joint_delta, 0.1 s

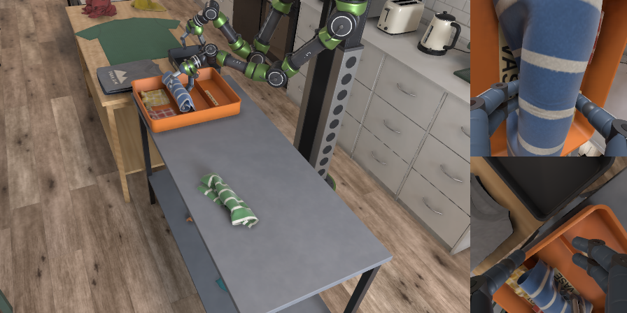R joints 15 14 129 -15 -96 -168, 514 -377 192, 11 -8 -99, -81 57 -14, 59, tips 0 -38 145, 12 38 147, -12 38 146. L joints -46 33 68 -59 -56 -118, 665 -187 91, 53 2 -85, 85 4 53, 61, tips 0 38 145, 12 -39 147, -12 -41 147. Torso joints 608. Base. Camera 1169 1389 1083, -36 -67 -65, -90 43 5

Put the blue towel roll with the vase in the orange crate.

R500500499500500500501t500500500i500501500m500501500 L494489511498494503485t500475493i500521496m500521496 B500500500
